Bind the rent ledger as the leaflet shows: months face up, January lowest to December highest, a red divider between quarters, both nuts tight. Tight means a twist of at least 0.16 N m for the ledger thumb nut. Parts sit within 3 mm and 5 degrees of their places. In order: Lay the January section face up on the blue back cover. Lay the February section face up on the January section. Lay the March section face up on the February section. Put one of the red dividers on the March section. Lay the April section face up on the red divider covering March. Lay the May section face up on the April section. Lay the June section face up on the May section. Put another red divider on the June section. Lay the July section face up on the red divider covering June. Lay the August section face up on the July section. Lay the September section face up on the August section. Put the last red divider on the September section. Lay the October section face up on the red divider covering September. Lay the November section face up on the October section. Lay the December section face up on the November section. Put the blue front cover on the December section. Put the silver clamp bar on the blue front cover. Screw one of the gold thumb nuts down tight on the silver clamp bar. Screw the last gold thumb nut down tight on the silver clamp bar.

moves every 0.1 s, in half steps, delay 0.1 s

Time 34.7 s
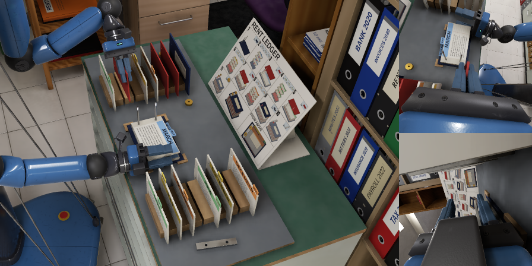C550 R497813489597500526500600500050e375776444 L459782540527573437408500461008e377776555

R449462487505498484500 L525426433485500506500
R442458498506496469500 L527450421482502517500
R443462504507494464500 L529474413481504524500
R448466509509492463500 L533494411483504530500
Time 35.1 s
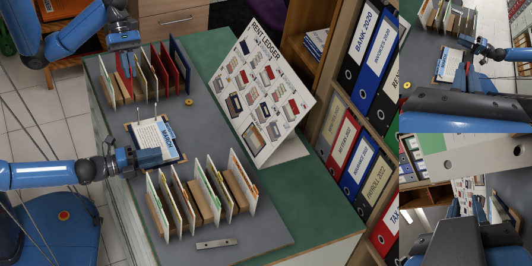C550 R486805487595485527515599503028e367775440 L465768524521567428408488463008e390775557

R449466510508492461500 L534502412482504533500
R448466509506492462500 L532502413482504533500
R447464507506492462500 L532500413482502533500
R445464508508492461500 L531500412484502532500
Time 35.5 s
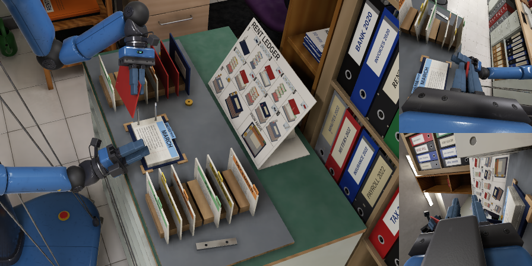C550 R474798488586459531541591509028e368775440 L472768504502559420413461469008e403773554

R445466508508492461500 L531500412484502532500
R448466509509492463500 L531500416483502530500
R460458511508494466500 L527502430485502527500
R478448517506494469500 L521502447488502520500
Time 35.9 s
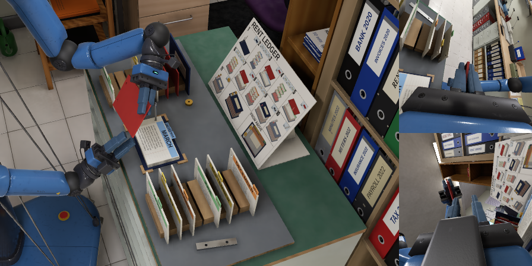C550 R463791490569435532563576517028e371775441 L478768485487548413424439477008e413769549

R510438526503496480500 L510500474494500510500
R537432530
R542440527501500497500
R537454521
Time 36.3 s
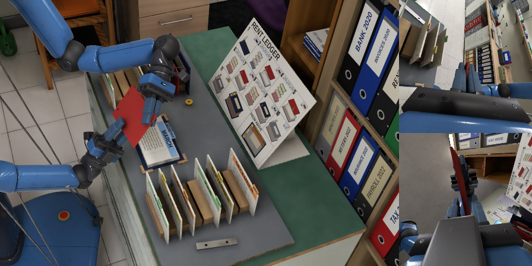C550 R467777495560427532571568520028e374776443 L480768480484544411429433480008e415768547

R522474511 L500502500
hold
hold
R497500499500500500472
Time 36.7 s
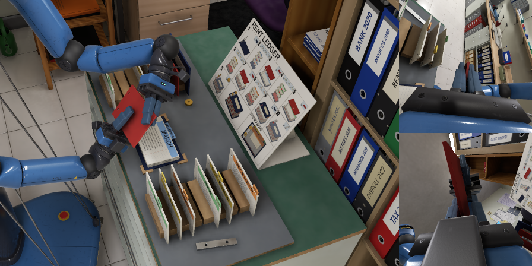C550 R471773497560427532571567520028e375776443 L480768480484544411429433480008e415768547

hold
hold
hold
hold
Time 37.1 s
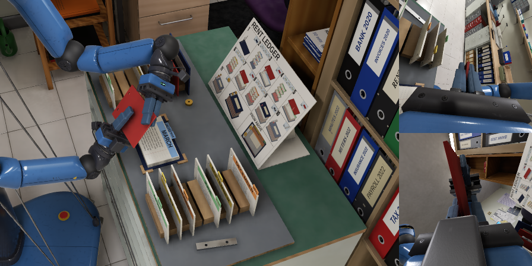C550 R470773497560427532571567520012e375776443 L480768480484544411429433480008e415768547

hold
L500498500500500500514
R500498500
hold
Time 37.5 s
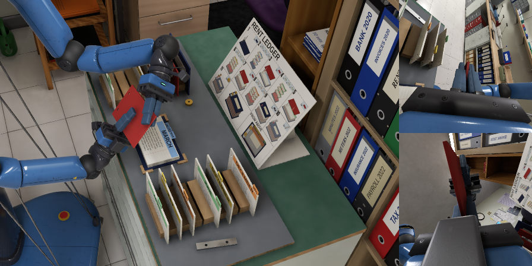C550 R470773497560427532571567520008e375776443 L480768480484544411429433480008e415768547

hold
L500500500
hold
R497502499 L501498502
R488518495499500503500 L515484510502500499500
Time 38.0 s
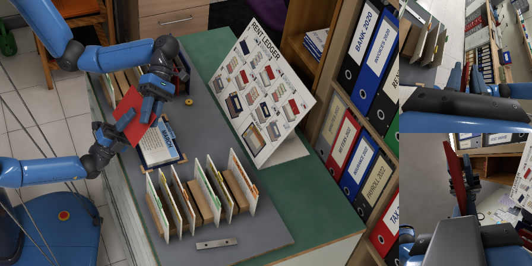C550 R470773497560427532571567520008e375776443 L480768480484544411429433480022e415768547

R480536493498502508500 L528470514504500495500
R491538505496504521500 L539474487509498483500
R509530520494506531500 L545488454515494473500
R516528525494508533500 L540500436520492470500
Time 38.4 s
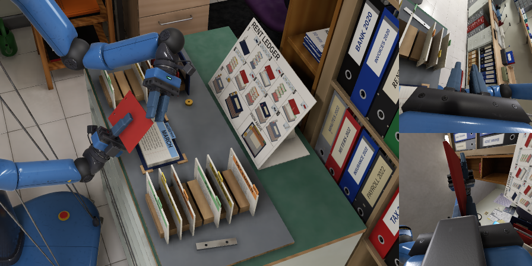C550 R469780498568435532564575517008e372775440 L487763479489549414424440476022e422764545

R518528524494508533500 L531512432520494470500
R518528524493506536500 L519524436522496469500
R517528527493506536500 L509538442522496469500
R516528528493506536500 L498552448523496471500
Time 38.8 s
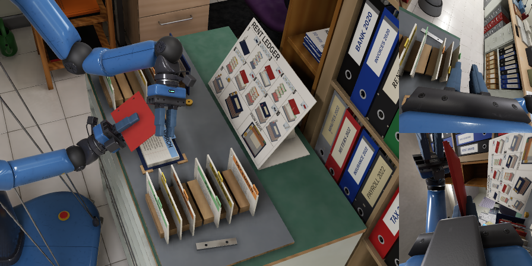C550 R473786503585457530542590510008e371775437 L493767465504563422414463465022e422763537

R516528528493506536500 L487566457526498472500
R515528526492506534500 L474578466527500474500
R515528526494506533500 L466584476526502476500
R523532528495506532500 L466574489522502483500
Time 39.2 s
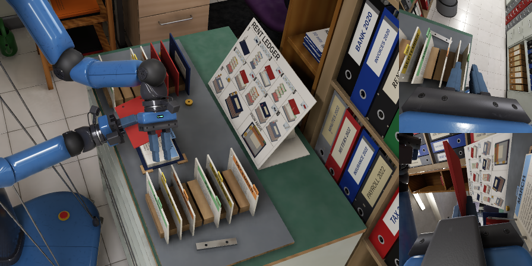C550 R476792509594482528518598504008e373775436 L489782456519574435409488460022e413766533

R530536529493506529500 L473556497516502488500
R535534526495504519500 L484530500509502492500
R537528521 L496510500
R525516511499500503500
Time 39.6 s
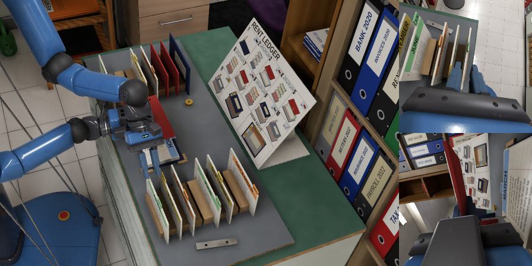C550 R483799515597499525501600500008e378776443 L485792455524579443408500461022e408768533

L500500500
hold
hold
R499500498
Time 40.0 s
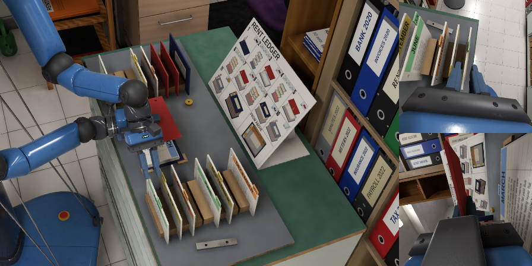C550 R485801516597500525500600500008e379776444 L485792455524579443408500461022e408768533

hold
L501510502
R500502500 L501530502501500502500
L500552500504500503500
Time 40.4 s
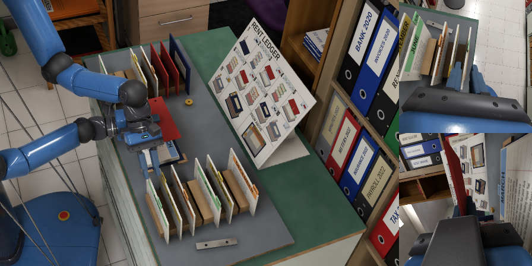C550 R485801516597500525500600500008e379776444 L485794455524579443408500461022e408768534

R497502499 L497570499505500502500
R498504501 L497570499
R500508500 L498558501503500501500
R500508500 L499538503503500501478
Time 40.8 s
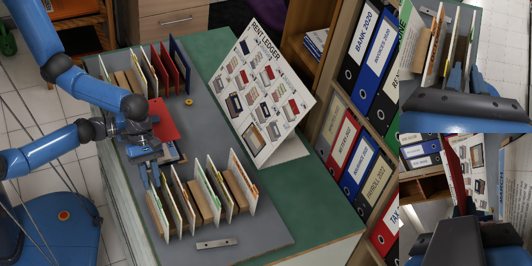C550 R485802516597500525500600500008e379776444 L484808455523581446408500461022e407769534

R500510500
R500508500 L500502500
hold
hold
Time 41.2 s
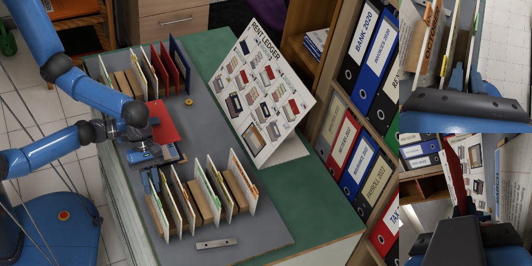C550 R485804516597500525500600500008e379776444 L484812455523581446408500461009e407769534

hold
hold
hold
R500508500500500500532 L500472500497500499500
R498518501 L502440499496500497500
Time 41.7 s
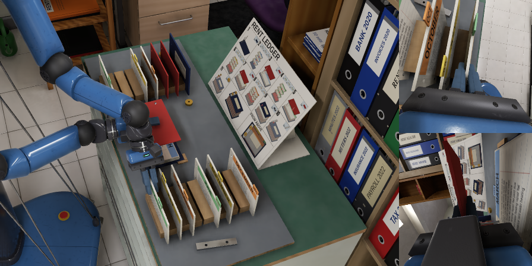C550 R485805516597500525500600500008e379776444 L484810455523581446408500461009e407769534

R498526501 L502414499494500497500
R500530500 L502396499492500498500
R500530500 L500388500492500498500
R500526500 L501392502491500500500
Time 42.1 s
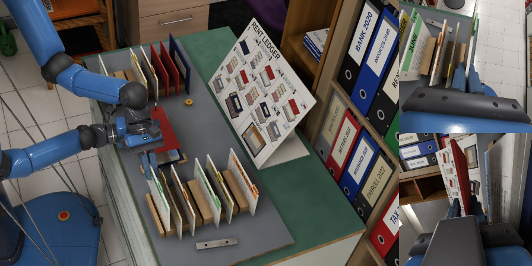C550 R485811516597500525500600500040e381776446 L485788455525577442408500461009e409768533

R501520497 L502418520489502513500
R504514491 L505446538487504526500
R514508464 L507474549486504533500
R529502438 L507488553487504537500
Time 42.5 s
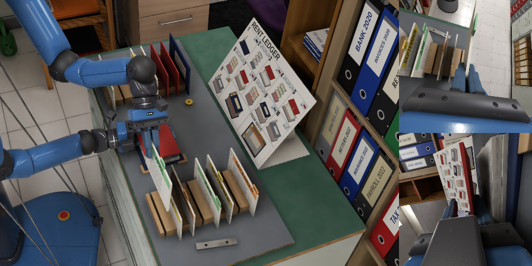C550 R487814510597500525500600500040e381776447 L486775464508574434409478464009e415766535

R536498418 L507494553487504537500
R537498411 L506492552488502536500
R535498416 L506492552488502536500
R528498427502500499488 L507490553487504535500
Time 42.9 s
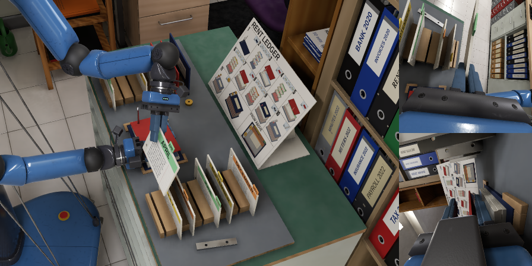C550 R495814494597500525500600500040e377776444 L487774474489568428417453468009e423763540

R501486449 L505490554486504536500
R473474469501502497500 L506490552487504535500
R464462477504502486500 L505492545492502530500
R467452475509500475500 L502492533494502522500
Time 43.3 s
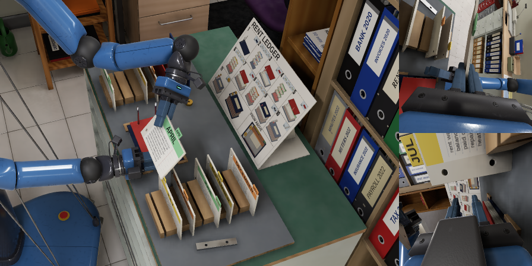C550 R492809485597496524504600502028e370775442 L489772485471556423431431475009e430760545

R475452475512500468500 L500496516495502512500
R479458479513500465500 L502498503
R482460480513500465500
R482460480513500465500
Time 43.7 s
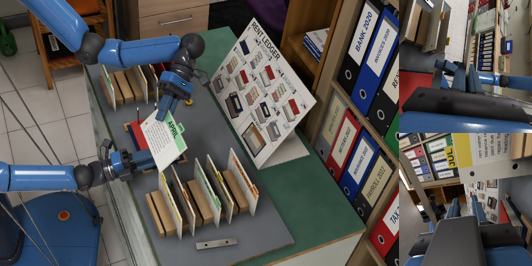C550 R486800480593470523528595510028e369775442 L489771487468553422435427477009e431759546

R480458481511500466500
R480458481511500466500
R479460479513500465500
R482460480511500466500
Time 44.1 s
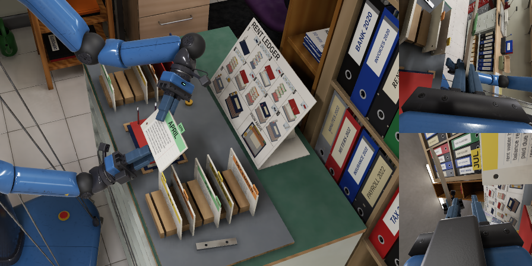C550 R482791476582446520551584518028e373776444 L489772487468553422435428477009e431759546

R497452486509500472500
R517442493508500477500
R539438504506500485500
R552440512
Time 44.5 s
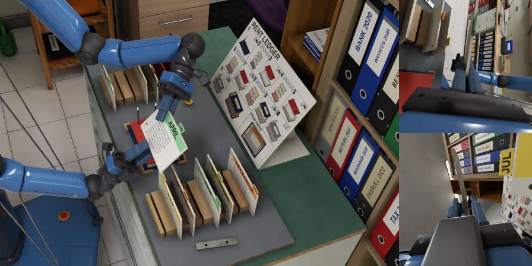C550 R485779475571432516565573523028e379776446 L489772487468553422435428477009e431759546

R550450511
R539462508
R521478504
R505492502
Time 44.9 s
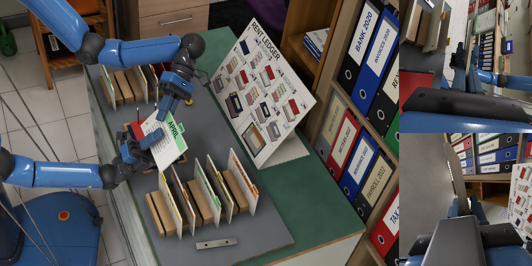C550 R494770476571431516565572523028e383776448 L489772487468553422435428477009e431759546

hold
R500500500500500500472
R500500500
hold
hold
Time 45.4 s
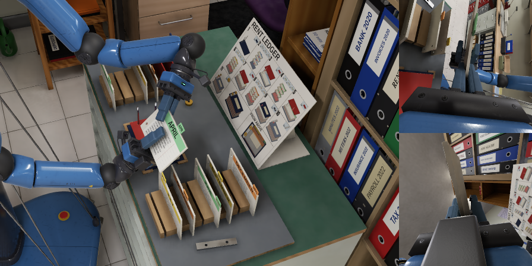C550 R494770476571431516565572523021e383776448 L489772487468553422435428477009e431759546

hold
hold
L498500501500500500513
hold
L500500500
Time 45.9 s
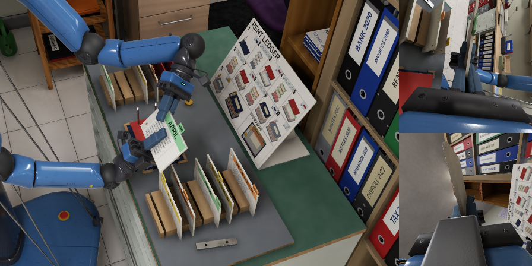C550 R494770476571431516565572523009e383776448 L489772487468553422435428477009e431759546

hold
hold
hold
R496502500 L501496502
R481518504497500504500 L513484515501498497500
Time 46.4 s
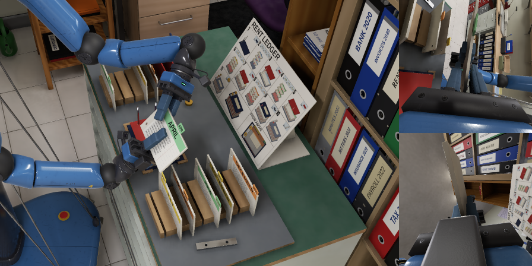C550 R494770476571431516565572523009e383776448 L489772487468553422435427477022e431758546

R468536509496500509500 L525474532501498493500
R467540532493500520500 L522484552501498481500
R477538557490500531500 L515500567502496471500
R480536566487500535500 L502514577506496465500
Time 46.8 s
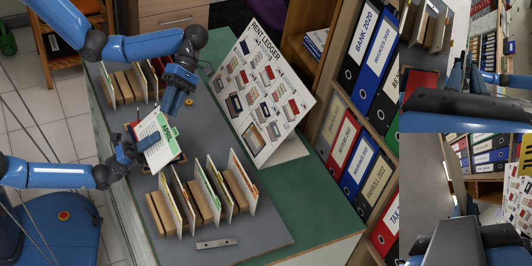C550 R488779483580443519553582519009e375776444 L494769498477558422427437475022e431759550

R481536568487500535500 L491522578507496464500
R480538566486500536500 L480530580510494465500
R480538566487500537500 L470534581510494465500
R480538566488500536500 L457538579514496467500
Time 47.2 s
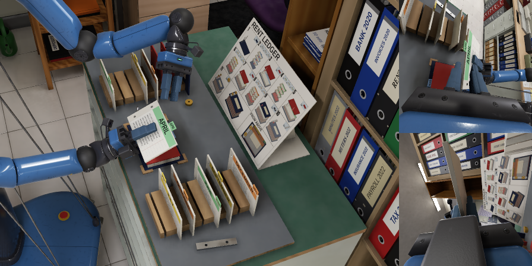C550 R484786496591466522533594511009e371775439 L491774513495566425415458469022e418767557

R482540565488498536500 L445542579516498471500
R488542564487498535500 L434542571516498475500
R498544563487500530500 L426542564518498479500
R517540548491500521500 L417538556517498481500
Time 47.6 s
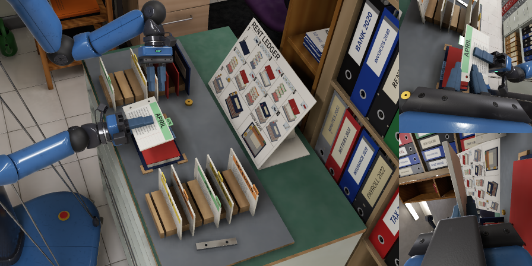C550 R481797512597495524505600502009e375776439 L476784532513574434409484463022e397774558

R531532531 L412536547515498487500
R524518514 L407532538515500489500
R508504502501500502500 L406528532516500491500
L416520522513500495500
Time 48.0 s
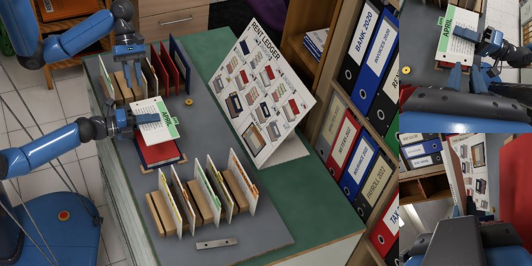C550 R486801516597500525500600500009e379776444 L459790540521578442408496461022e373776554

L435512511511500499500
L465508503
hold
L501502502
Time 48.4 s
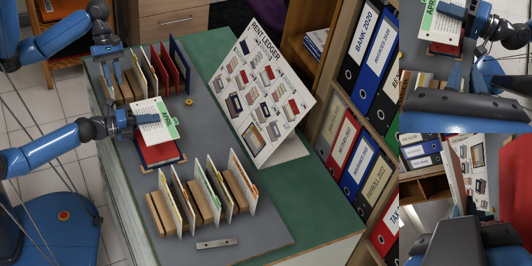C550 R485801516597500525500600501009e379776444 L447792543523582447408500461022e364775551

hold
L500502500
R500500500 L495520507503500501500
R500502500 L491540517508500502500
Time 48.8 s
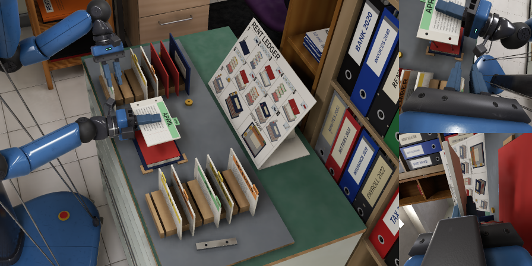C550 R486801516597500525500600501009e379776444 L448793543522582447408500461022e364775550

R500504500 L489562525512500505500
R501504502 L487574530516500507500
R501506502 L488568527515500506500
R500508500 L491550521511500503478
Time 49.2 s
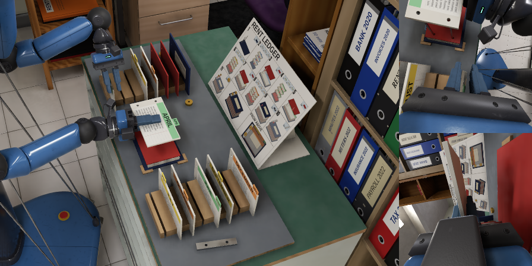C550 R486802516597500525500600501009e380776445 L445807549519587455408499461022e361774549

R500508500 L494528510506500503500
R499512498497500499500
hold
L501498502
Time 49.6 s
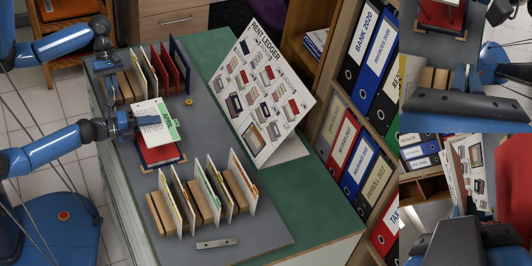C550 R486803516597500525499600502009e380776445 L444812550517589458408500461009e360774549

hold
hold
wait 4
L503498501
hold
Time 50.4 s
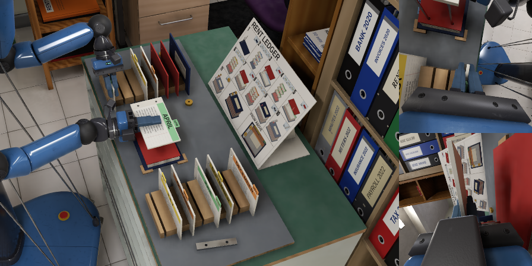C550 R486803516597500525499600502009e380776445 L444812551517589458408499461009e360774549

hold
R500494500
R500486500
R500486500
